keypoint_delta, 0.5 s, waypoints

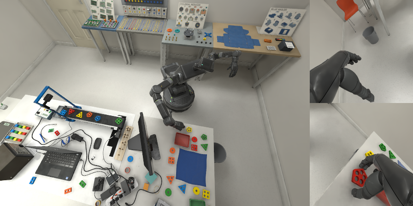R 188 1147 341, 0 100 0, 100 0 -7, 64, tips 15 7 124, 24 86 126, 6 87 125, -10 40 66, -21 39 60. L 871 1135 1008, 0 100 0, 4 0 100, 96, tips 15 12 123, 21 -106 124, 4 -106 125, -13 -107 122, -28 -104 102. Base. Camera 1163, -3 88 47, 100 3 0

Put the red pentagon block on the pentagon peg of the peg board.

R500500500496501502505501500t500500500i500500500m500499500r500500500l500500501
